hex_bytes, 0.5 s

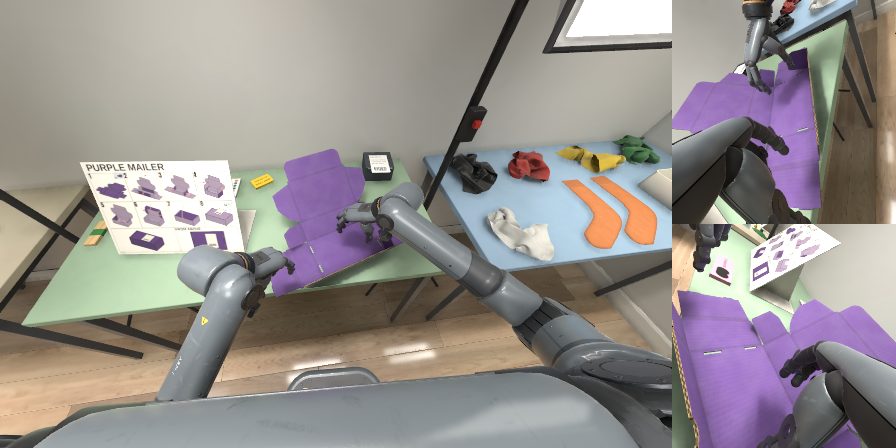R 59 573 409, -2 100 2, -87 -3 49, 76, tips 17 0 123, 28 93 125, 6 92 124, -17 92 121. L -157 546 241, -10 100 -2, -59 -7 -81, 50, tips 17 -1 124, 28 -91 125, 6 -44 75, -13 -40 67. Base. Head -4 52. Camera 661, 0 79 61, 100 0 0

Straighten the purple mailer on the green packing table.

8B55EA71C6A97CDB566388028718017FA7A28008007B78008087AD80080080080080080080078D800800800800800800800800800800800800800800800800800
